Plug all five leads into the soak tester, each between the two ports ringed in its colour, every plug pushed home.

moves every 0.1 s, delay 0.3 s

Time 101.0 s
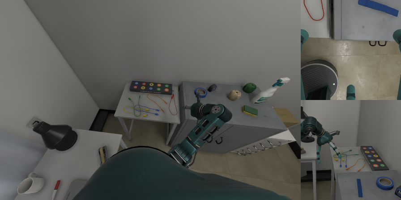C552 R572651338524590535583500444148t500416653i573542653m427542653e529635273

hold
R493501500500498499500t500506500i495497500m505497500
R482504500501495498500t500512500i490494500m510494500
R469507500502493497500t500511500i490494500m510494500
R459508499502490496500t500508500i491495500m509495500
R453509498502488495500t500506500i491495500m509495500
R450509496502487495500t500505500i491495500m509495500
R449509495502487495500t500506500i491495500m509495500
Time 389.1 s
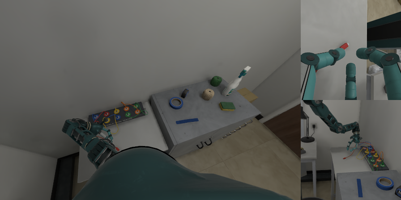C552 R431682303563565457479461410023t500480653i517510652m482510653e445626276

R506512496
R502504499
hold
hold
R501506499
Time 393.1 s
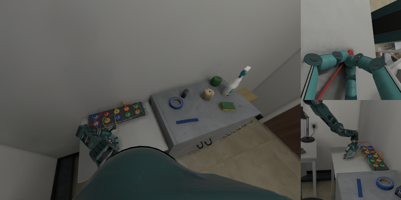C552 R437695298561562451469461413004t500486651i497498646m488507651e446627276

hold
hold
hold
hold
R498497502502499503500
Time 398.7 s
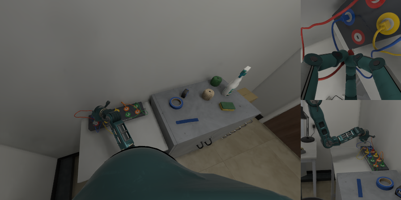C552 R402668339441580509556548433004t500486651i497498646m488507652e479644267

R488520508491492496500m512491492
R487518506491493496500t500512494i494496496m516491490
R488514503493495497500t500513493i492495494m518490489
R490510501495497498500t500512494i494497495m516491490
R495506500498498499500t500510495i496498497m514492492
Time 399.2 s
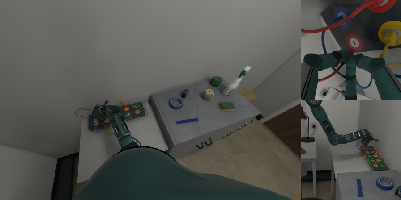C552 R397678342447584488568533434004t500486651i497498646m488507652e472637280

R498502500
hold
hold
R500502499
R501505500
R501506500
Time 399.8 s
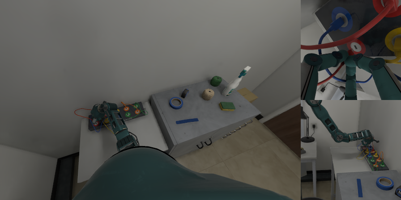C552 R394680343450585483570529435004t500486651i497498646m488507652e469634284

R500506500
R500505500t500512494i494497496m516491490
R501504500t500514493i492495494m518490488
R501503500499500501500t500515492i490494492m520488487
R500504500
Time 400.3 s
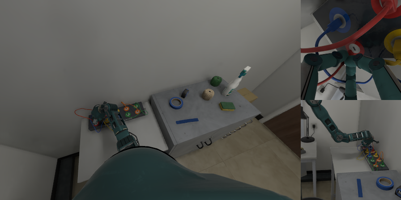C552 R394683343450585483571529435005t500486651i497498646m488507652e469634284

Rt500515492
Rt500513494i493496495m517490490
Rt500509496i498499499m512493493
Rt500505498i503502502m507496497
Rt500506497i501501501m508495496
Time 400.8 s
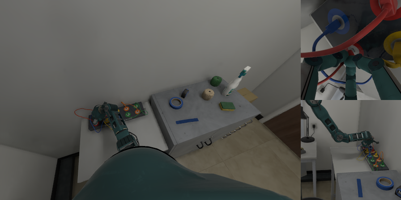C552 R394683343449584483570529435005t500486651i496498646m488507651e469634285

R501502500t500508497m510494495
R502501500t500509496i499499499m511493494
Ri497499498m512493493
Rt500511495i496498498m514492492
R501503500i496497497m515492492
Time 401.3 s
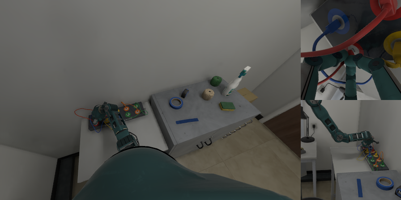C552 R394683343449584483570529435005t500486652i497498646m488507652e469634285

Rt500512494i495497496m516491491
R501504499t500513493i494496495m517490490
hold
Rt500515493i492495494m519489488
hold
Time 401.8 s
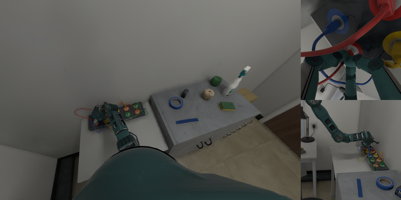C552 R394683343449584483570529435005t500486652i496498646m488507652e469634285

Rt500516491i490494492m520488486
R500502499500502500500
R500501499500503500500
R500501499500504500500t500513494i494497496m517490490
R500501499500505500500t500508496i499500499m511494494
R501502499499504500500t500505498i504502502m507496497
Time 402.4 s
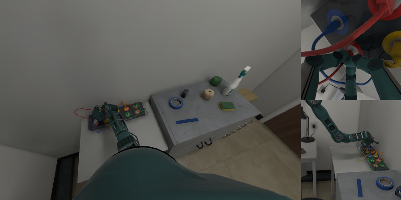C552 R395683343449584484569529434005t500487652i495497646m489507652e470635283

R501504499
Ri502501502m508495496
Rt500507497i500500501m510494495
Rt500508496i499500500m511494494
Rt500509496i498499499m512493494
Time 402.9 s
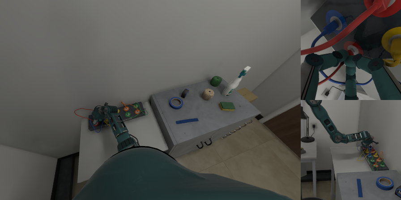C552 R394683343448584486565529430005t500486652i496498647m488507652e470636282

Rt500510495i505503501m513493493
hold
hold
Rt500509496i506503502
hold
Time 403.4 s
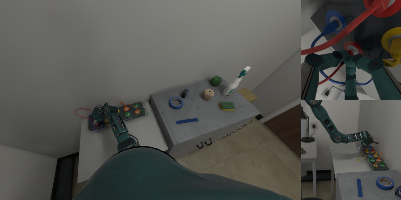C552 R394683343448584486565529430004t500486652i497498646m488507652e470636282

hold
hold
hold
hold
hold
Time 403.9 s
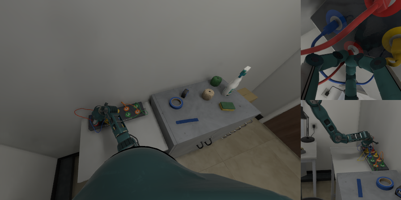C552 R394683343448584486565529430003t500487652i498499646m488507652e470636282

hold
R502504500
R502505500
hold
R502505500
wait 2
Rt500511499m508495499
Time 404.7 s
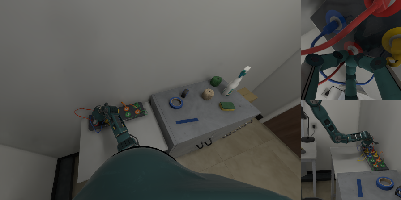C552 R394683343448584486565529430003t500487652i498499646m488507652e470636282

Rt500509501m507496500
Rt500510500m507496500
Rt500512496m510494496
Rt500507496m507496496
Rt500505496m505497496
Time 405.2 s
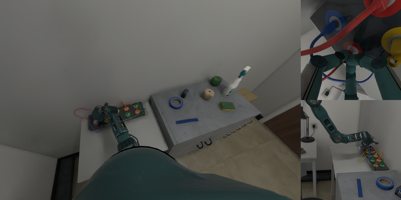C552 R395684343448584486565529430000t500489655i501501648m490506655e470636282

Rt500504496
Rt500504497m504498497
hold
hold
R500499500501499495500t500499499i510506506m500500499
R499497500502499490500t500494499i517510506m495503499
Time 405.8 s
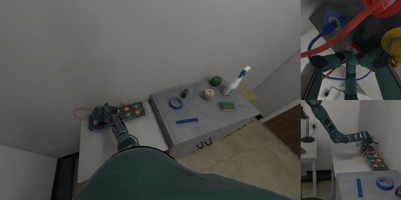C552 R395684342449585486566529430000t500489654i501501648m490506654e470636282

R498496501503499487500t500492499i521512506m493504499
R498496502504499485500i519511503
R499496503504499485500t500495500i515509502
R499497503504499487500t500499500i510506501
R499499501502499492500i505503500
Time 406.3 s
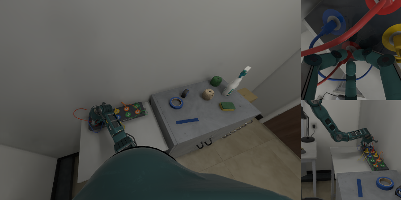C552 R394683342468594490572517433024t500481653i520512653m484509652e466634283

Ri502501500
Ri499499500
Ri497498500
Ri496497499
Ri494497499
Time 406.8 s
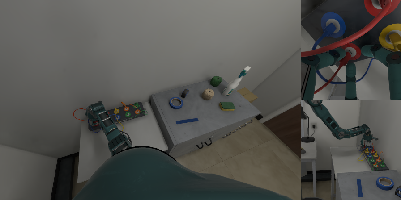C552 R394683343477597491574511434029t500480653i525515654m483510652e461631284

Ri494497499
R499500500
R497499499
R495499497
R493500497
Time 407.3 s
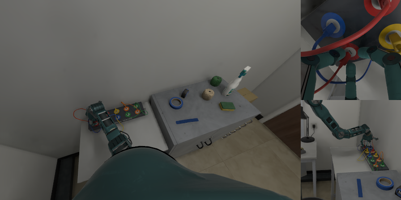C552 R393683343477597491574512434023t500480653i518510652m483510652e461631284

R493500497
R493500497
R495500498
hold
hold
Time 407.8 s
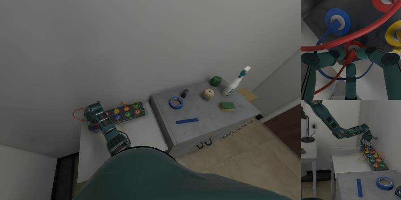C552 R390683341477597491574511434023t500480653i517510652m483510652e459630284

hold
R500502500t500505500i496498500m504498500
R500503500
Rt500505500i496498500m504497500
Rt500505500i496497500m501500500
Rt500501500i496497500
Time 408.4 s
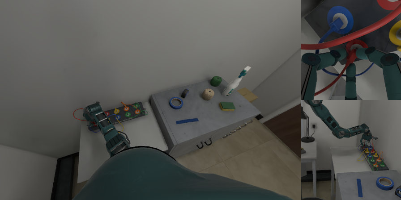C552 R390684341477597491574512434017t500484653i515509653m485509653e459630284

Ri495497500
Rt500499499i495497500
Rt500505498i496498497m506497497
Rt500511495i490494493m513493493
Rt500513494i487493491m515491491
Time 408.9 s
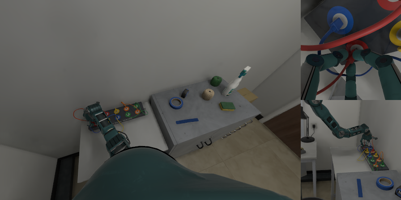C552 R390684341477597491574512434013t500485653i510506653m485509653e459630284

hold
hold
Rm514492493
hold
R499500500500500501500t500513494i486492491m516491491
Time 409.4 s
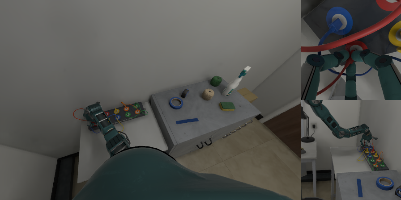C552 R390684341477597491574512434009t500487652i509505652m486508652e459630284

R500500500499500503500t500514493i485491490m518490490
R502501501498500506500t500515492i483490488m519489488
R503501501496500508500
R503501501496500510500
R503502501496500511500t500515492
R503502501496499510500
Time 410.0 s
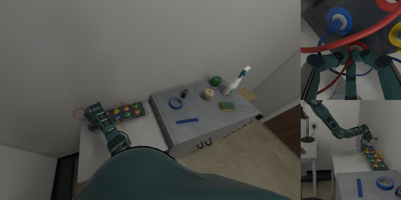C552 R390684342472595490573515434008t500488652i508505651m486508652e461631284

R502502501496499509500
R501502500497500506500
hold
hold
R499502499
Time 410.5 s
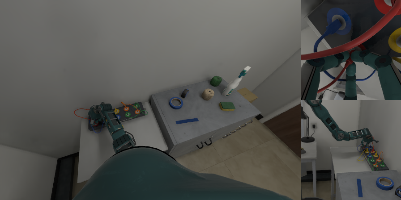C552 R392684342456588483571522433008t500488652i508505651m486508652e466633285

hold
Rt500520488i479488484m525486483
R499503499t500521488i478487483m526485482
R499504499i477487483
R499505499t500521488
R499507498
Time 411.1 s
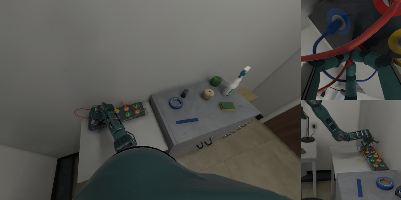C552 R392684342455588483570523433007t500488652i508504651m487508652e466633285

R499508498
R499510498
R499512498
R498512498
hold
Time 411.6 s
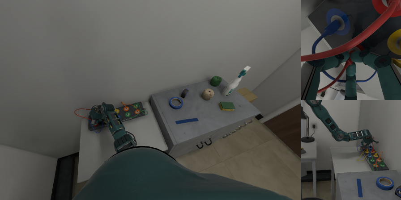C552 R392684343454587483570524433007t500488652i507504650m487508652e466633285

hold
R499506498
R499503499t500513492i486492489m519489488
R499502499t500500498i501500498m505497497
R500500500t500490500i512507501m494503500
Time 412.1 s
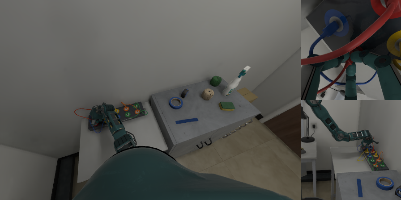C552 R392685343455588483570523433007t500488652i507504651m487508652e466633285

Rt500489501i513508503m493504501
R501498501t500490501i514508503m492505501
R503492502503500501500t500496501i511507503m496502501
R505485503507500502500t500499500i509505501
R508477502510500503500i508505501
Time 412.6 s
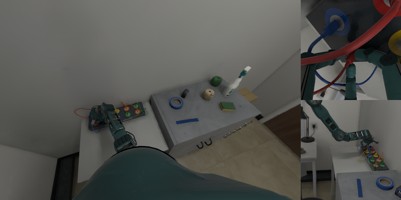C552 R392685342455588482570522433027t500477652i517510652m481511652e467633285

R509471501513500504500t500501500m501500500
R508470494515499505500i502501500
R504472488516498505500i496498500
R502474483517497505500i495497500
R502477479517496504500
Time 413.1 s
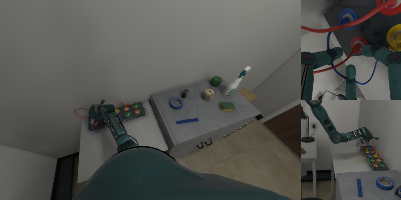C552 R394673342449586499569540439035t500476653i526515653m480512653e471639277

R502481475516495503500i498499499
R501484472516495502500
R499486468516494501500
R496488465515493500500
R495491464514492500500
